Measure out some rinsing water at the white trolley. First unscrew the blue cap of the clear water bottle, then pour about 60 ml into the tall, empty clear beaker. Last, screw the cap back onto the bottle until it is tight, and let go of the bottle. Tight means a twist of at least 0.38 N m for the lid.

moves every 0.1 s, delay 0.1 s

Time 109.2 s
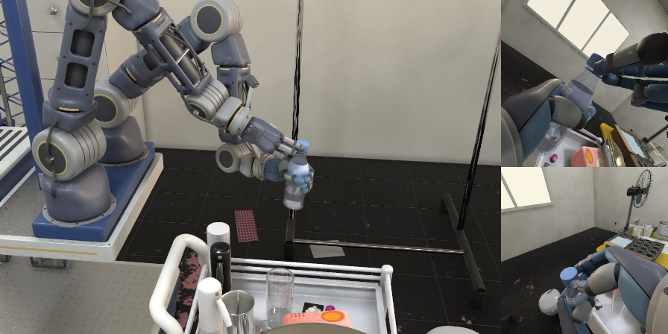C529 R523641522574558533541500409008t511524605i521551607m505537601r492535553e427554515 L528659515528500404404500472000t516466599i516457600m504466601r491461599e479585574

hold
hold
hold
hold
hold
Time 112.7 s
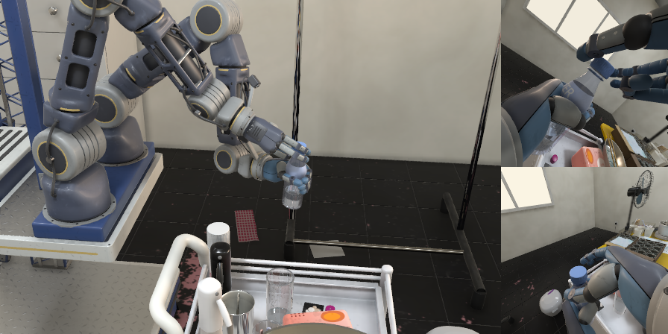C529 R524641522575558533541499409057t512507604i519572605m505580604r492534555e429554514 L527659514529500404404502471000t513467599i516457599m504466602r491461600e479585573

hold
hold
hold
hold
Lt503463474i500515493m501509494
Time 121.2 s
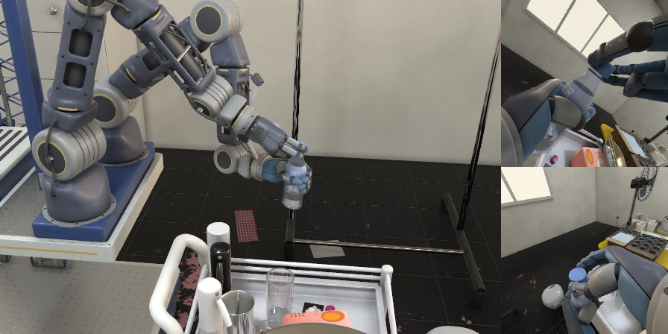C529 R525641522571560537542506409023t513519604i520555605m505555605r492535547e427553514 L527659514529500404404503471000t514467600i517457600m504466601r490462599e479585573

hold
hold
hold
hold
hold
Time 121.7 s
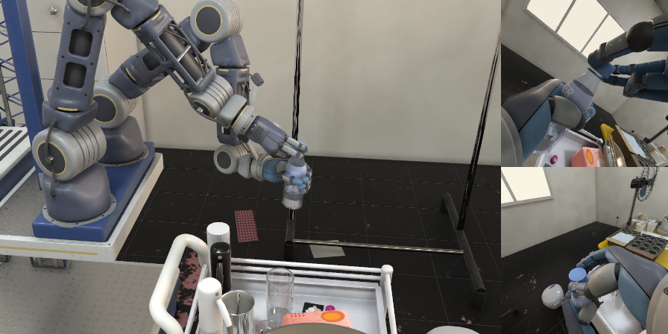C529 R525641522571560537542506409023t513519604i520555605m505555605r492536547e427553514 L527659514529500404404503471000t514467600i517457600m504466601r490462599e479585573

hold
hold
Lt505462473i500516492m501507497r501503499
hold
hold
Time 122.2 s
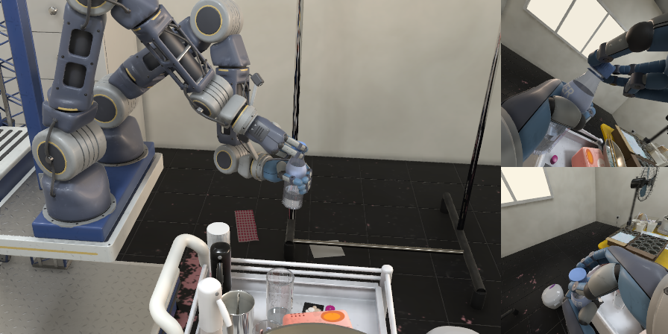C529 R525641522571560537542506409023t513519604i520555605m505555605r492536547e427553514 L527659514529500404404503471000t514467600i517457600m504466602r490462599e479585573

Lm501508495r500502499
hold
hold
hold
hold
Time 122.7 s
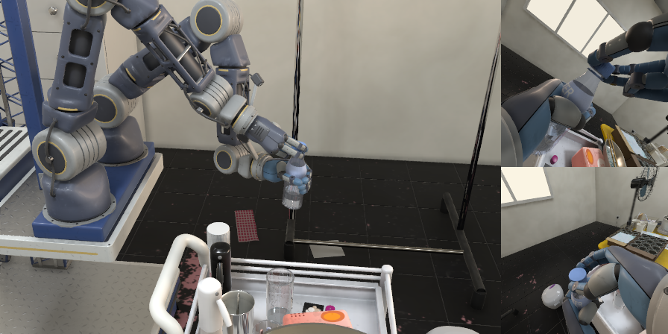C529 R525641522571560537542506409023t513519604i520555605m505555605r492536547e427554514 L527659514529500404404503471000t514467600i516457600m504465602r490462599e479585573

hold
hold
hold
hold
hold
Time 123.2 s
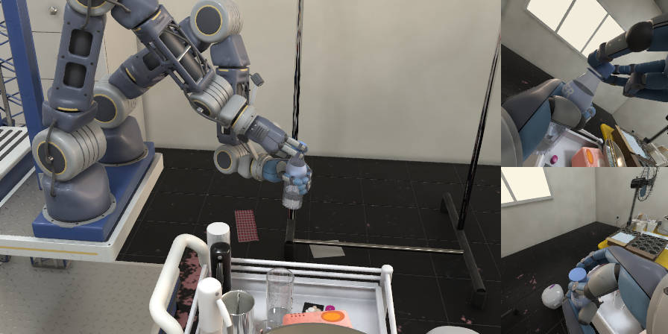C529 R525641522571560537542506409023t513519604i520555605m505555605r492536547e427554514 L527659514529500404404503471000t514467600i516457600m504465602r490462599e479585573

hold
hold
hold
hold
hold
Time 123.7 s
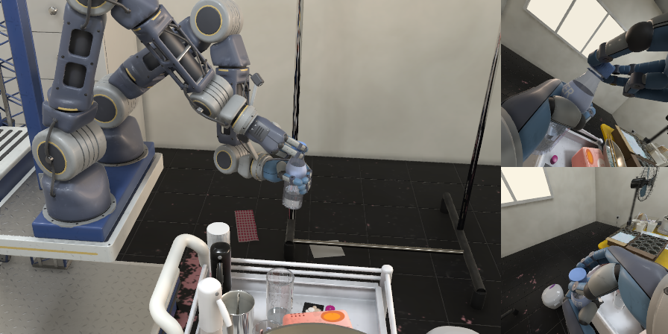C529 R525641522571560537542506409023t513519604i520555605m505555605r492536547e427554514 L527659514529500404404503471000t514467600i516457600m504465602r490462599e479585573

hold
hold
hold
hold
Rm499484494
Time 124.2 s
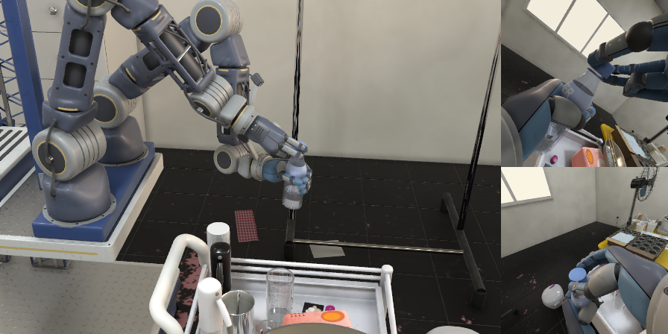C529 R525641522571560537542506409023t513519604i520555605m505555605r492536547e427554514 L527659514529500404404503471000t514467600i516457600m504465602r490462599e479585573

hold
hold
hold
hold
hold
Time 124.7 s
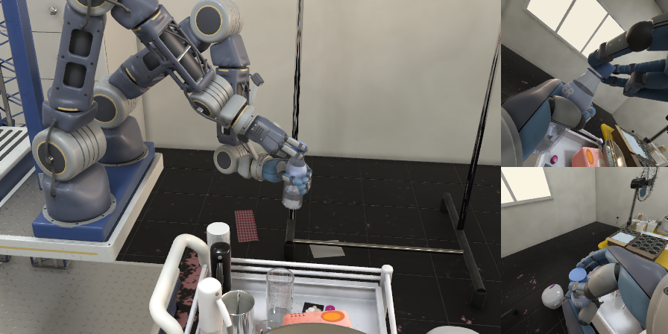C529 R525641522572560537542505409023t513519604i520555605m504555605r492536547e427553514 L527659514529500404404503471000t514467600i516457600m504465602r490462599e479585573

hold
hold
hold
hold
hold
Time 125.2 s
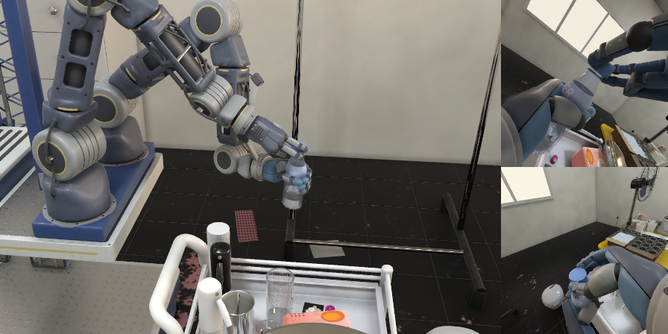C529 R525641522572560537542505409023t513519604i520555605m504555605r492536547e427553514 L527659514529500404404503471000t514467600i516457600m504465602r490462599e479585573

hold
hold
hold
hold
hold
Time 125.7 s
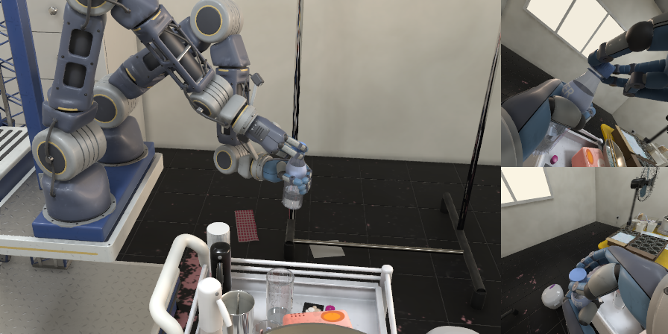C529 R525641522572560537542505409023t513519604i520555605m504555605r492536547e427553514 L527659514529500404404503471000t514467600i516457600m504465602r490462599e479585573

Lt502476488i500509497m501504498r500502499
Lt500498499i500501500m500501500r500501500
Lt500501500i500498500m500498500r500498500
Lt500501500i500497500m500496500r500496500
Lt499506501i500490502m499488500r499486501
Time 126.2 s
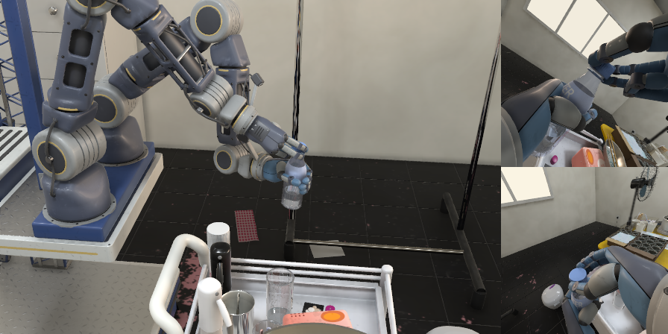C529 R525641522572560537542505409023t513519604i520556605m503555605r492536547e427554514 L527659514529500404404503471000t515472601i515454601m503464603r490461599e479585573

Lt498518503i500476504m499471502r500471502
Lt498521502i501472503m501469501r499472501
Lt498520501i503475500m501481501r501483501
Lt499514500i503490500m501494501r500496501
Li502505500r500501501
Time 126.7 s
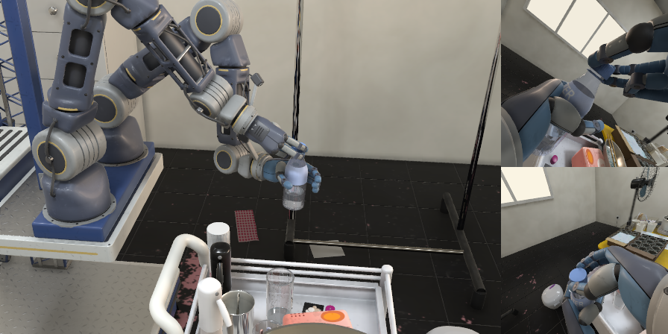C529 R525641522572560537542505409023t512520604i520555605m504556606r492536547e427554514 L527659514529500404404503471054t513494604i516423605m503432604r489430601e479585573

Lt500503500i500512501r500502500
Lt500499500
Lt500497500
Lt501493501i500504500m500502500r500504500
Lt502469498i500516498m500509499r500505500
